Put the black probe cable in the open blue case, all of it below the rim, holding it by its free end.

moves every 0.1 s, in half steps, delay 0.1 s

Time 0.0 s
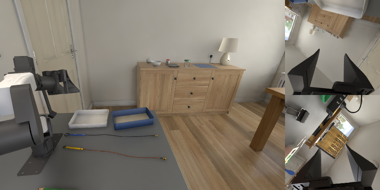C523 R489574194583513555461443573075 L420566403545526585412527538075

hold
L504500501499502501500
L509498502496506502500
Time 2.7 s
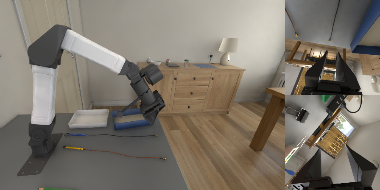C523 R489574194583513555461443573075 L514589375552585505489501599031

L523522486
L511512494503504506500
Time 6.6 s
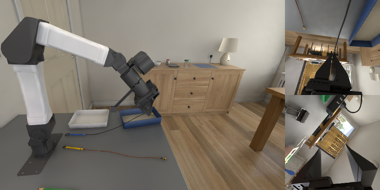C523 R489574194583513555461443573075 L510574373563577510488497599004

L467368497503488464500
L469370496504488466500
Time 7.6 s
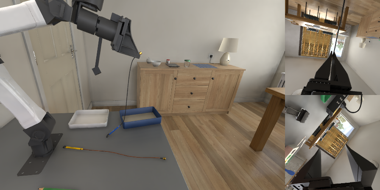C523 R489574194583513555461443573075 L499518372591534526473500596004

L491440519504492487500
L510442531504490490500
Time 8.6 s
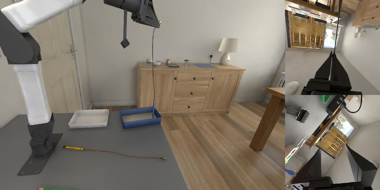C523 R489574194583513555461443573075 L517493395589520541458499591004

L497500581497484500500
L499502567497486500500
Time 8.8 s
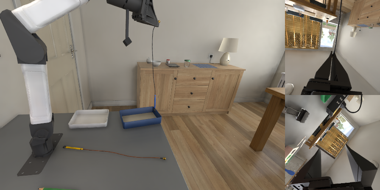C523 R489574194583513555461443573075 L516492403586520547453499588004

L500504557499490501500
L501502547499492501500
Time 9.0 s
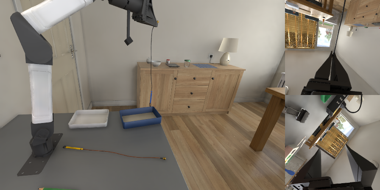C523 R489574194583513555461443573075 L515492410584520551448500586004

L500504538499492501500
L501504528
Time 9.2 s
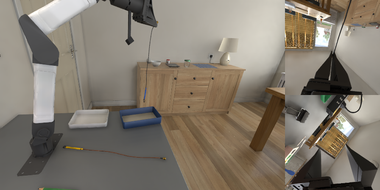C523 R489574194583513555461443573075 L515491415582520553446500584004

L502506521
hold
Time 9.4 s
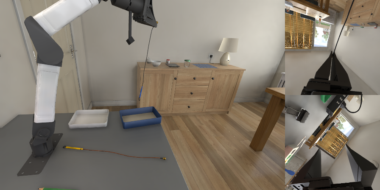C523 R489574194583513555461443573075 L515492417581520555444500583004

L500506508499498501500
hold
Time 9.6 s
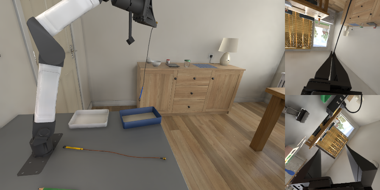C523 R489574194583513555461443573075 L515492418581521555444500583004

hold
hold
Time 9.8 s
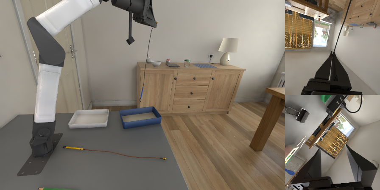C523 R489574194583513555461443573075 L515492418581521555443500582004

hold
hold
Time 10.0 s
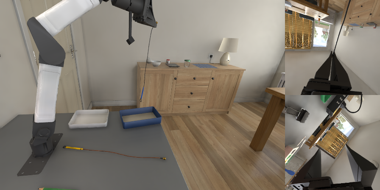C523 R489574194583513555461443573075 L515492418581521555444500583004

hold
hold
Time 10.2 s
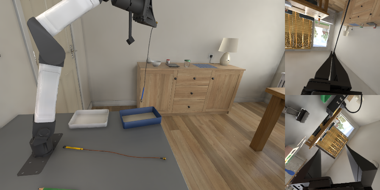C523 R489574194583513555461443573075 L515492418581521555444500583004

hold
hold
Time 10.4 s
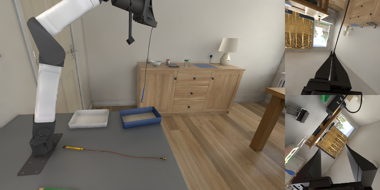C523 R489574194583513555461443573075 L515492418581521555444500583004

hold
hold
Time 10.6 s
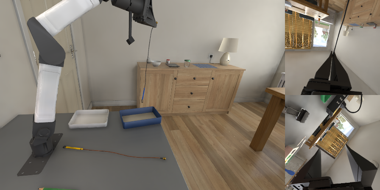C523 R489574194583513555461443573075 L515492418581521555444500583004

hold
hold
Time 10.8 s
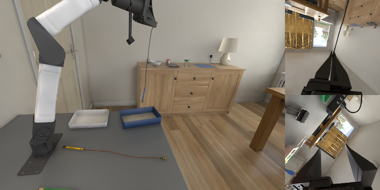C523 R489574194583513555461443573075 L515492418581521555444500583004

hold
hold
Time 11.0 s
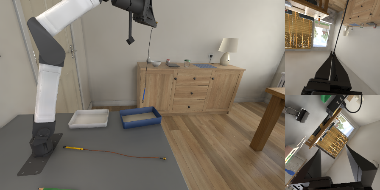C523 R489574194583513555461443573075 L515492418581520555444500583004

hold
hold
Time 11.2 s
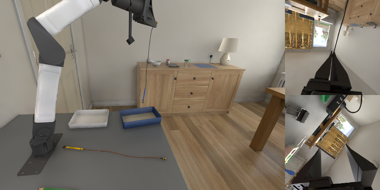C523 R489574194583513555461443573075 L515492418581520555444500583004

hold
hold
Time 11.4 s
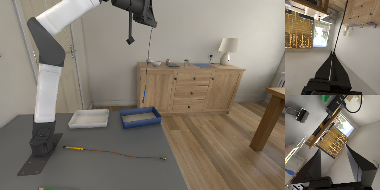C523 R489574194583513555461443573075 L515492418581520555444500583004

hold
hold
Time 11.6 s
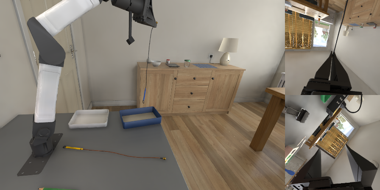C523 R489574194583513555461443573075 L515492418581520555444500583004

hold
hold
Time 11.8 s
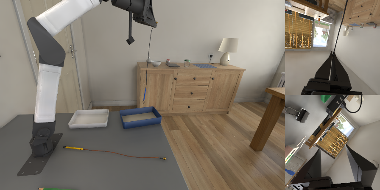C523 R489574194583513555461443573075 L515492418581520555444500583004

hold
hold
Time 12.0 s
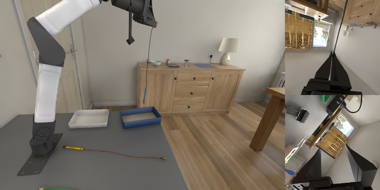C523 R489574194583513555461443573075 L515492418581520555444500583004

hold
hold
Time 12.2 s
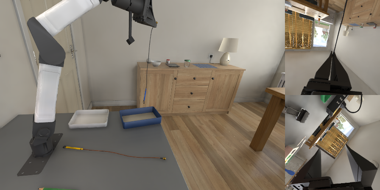C523 R489574194583513555461443573075 L515492418581520555444500583004

hold
hold
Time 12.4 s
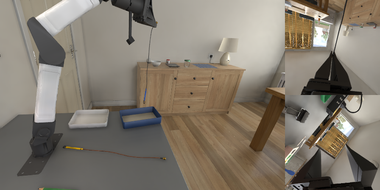C523 R489574194583513555461443573075 L515492418581520555444500583004

hold
hold
hold
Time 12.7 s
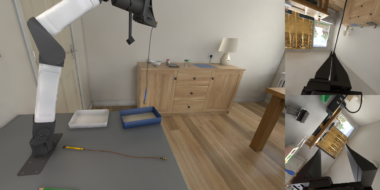C523 R489574194583513555461443573075 L515492418581520555444500583004

hold
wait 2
L504506504500500500500
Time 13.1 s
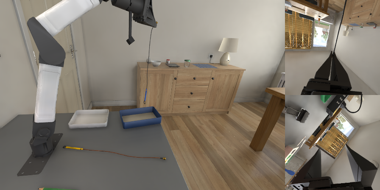C523 R489574194583513555461443573075 L515492418581520555444500583004

L506506503
L507506504500502497500
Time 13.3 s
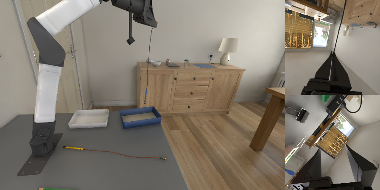C523 R489574194583513555461443573075 L515491418581520555444500583004

L509502502
L513498498501504496500
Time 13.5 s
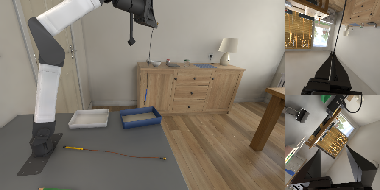C523 R489574194583513555461443573075 L516492419581520555444500583004

L513492498503504494500
L515492498
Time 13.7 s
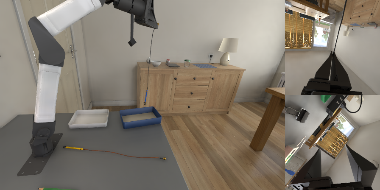C523 R489574194583513555461443573075 L518493419582519554445500583004

L515496495
L520496493
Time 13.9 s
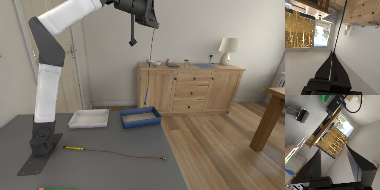C523 R489574194583513555461443573075 L518492419582518554445500584004

L522500496
L521502500
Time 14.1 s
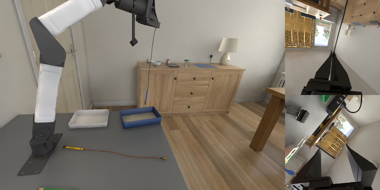C523 R489574194583513555461443573075 L520492418583518553446500584004

L516502501
L513502501
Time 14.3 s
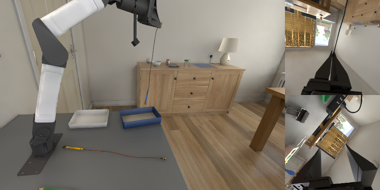C523 R489574194583513555461443573075 L521492418583518553446500584004

L510502501500500500500
hold
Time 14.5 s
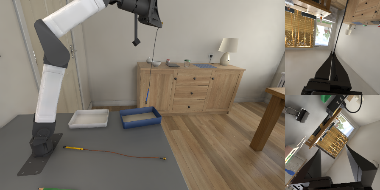C523 R489574194583513555461443573075 L522492418583517553446500584004

L506504500
hold
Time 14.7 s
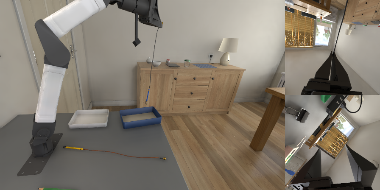C523 R489574194583513555461443573075 L522492418583517553447500585004

hold
hold
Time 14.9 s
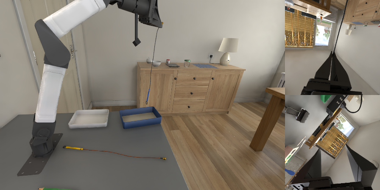C523 R489574194583513555461443573075 L522492418583517553446500584004

hold
hold
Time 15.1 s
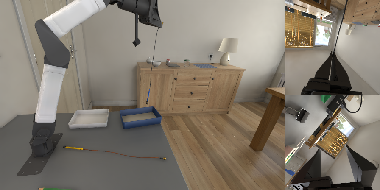C523 R489574194583513555461443573075 L522492418583517553446500584004

hold
hold
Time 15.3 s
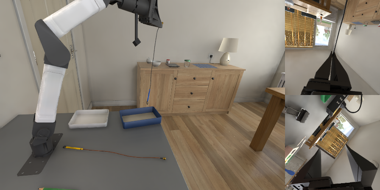C523 R489574194583513555461443573075 L522492418583517553446500584004

hold
hold
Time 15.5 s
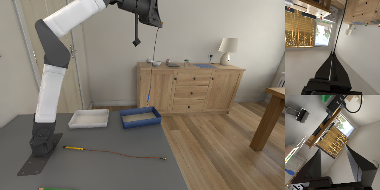C523 R489574194583513555461443573075 L522492418583517553446500584004

hold
hold
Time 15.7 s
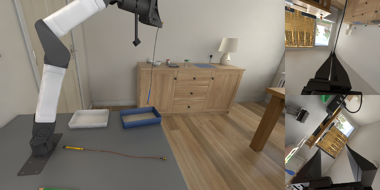C523 R489574194583513555461443573075 L522492418583517553446500584004

hold
hold
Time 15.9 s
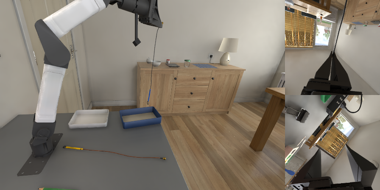C523 R489574194583513555461443573075 L522492418583517553446500584004

hold
hold
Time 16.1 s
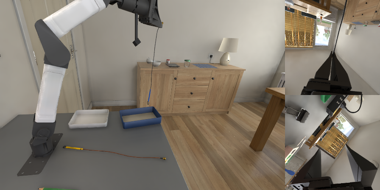C523 R489574194583513555461443573075 L522492418583517553447500584004

hold
hold
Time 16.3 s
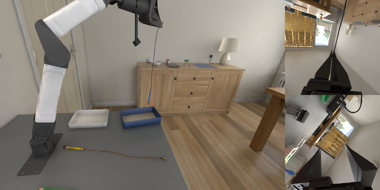C523 R489574194583513555461443573075 L522492418583517553447500584004

hold
hold
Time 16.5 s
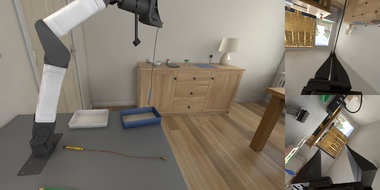C523 R489574194583513555461443573075 L522492418583517553447500584004

hold
hold
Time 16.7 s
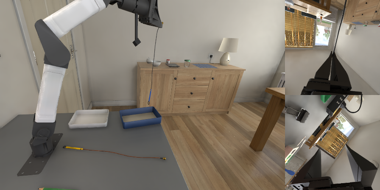C523 R489574194583513555461443573075 L522492418583517553447500584004

L507512501
L509520502497500503500
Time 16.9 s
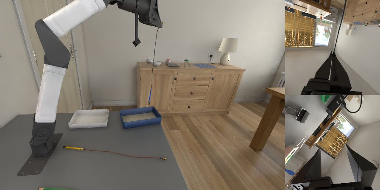C523 R489574194583513555461443573075 L522492418583517553447500584004

L510532504496498504500
L512534505496498504500
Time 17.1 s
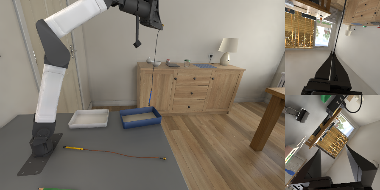C523 R489574194583513555461443573075 L523494419583519553446500584004

L513546506496500507500
L512544505497500506500
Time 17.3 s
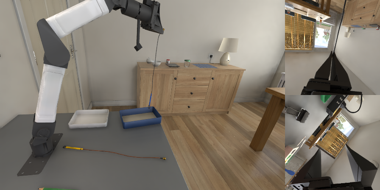C523 R489574194583513555461443573075 L524499420582522553446500584004

L504540498495498506500
L488532486495498506500
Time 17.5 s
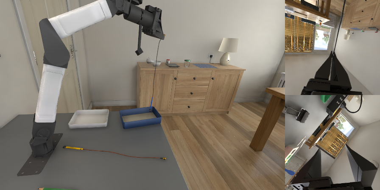C523 R489574194583513555461443573075 L526505421581526552446500584004

L467518468496500507500
L448510453495500509500
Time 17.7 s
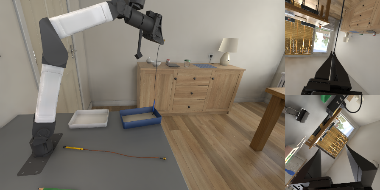C523 R489574194583513555461443573075 L524510420580530552446500584004

L437508448493498510500
L428520448494498513500
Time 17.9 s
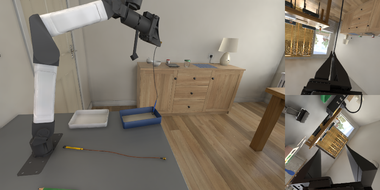C523 R489574194583513555461443573075 L520511415579534551446500584004

L421538453492498515500
L415550460491498516500
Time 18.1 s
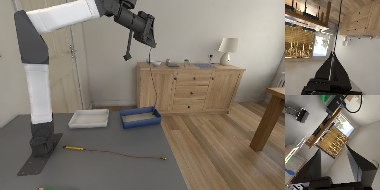C523 R489574194583513555461443573075 L513513410578538550446500584004

L414554470491498516500
L413556483491498516500
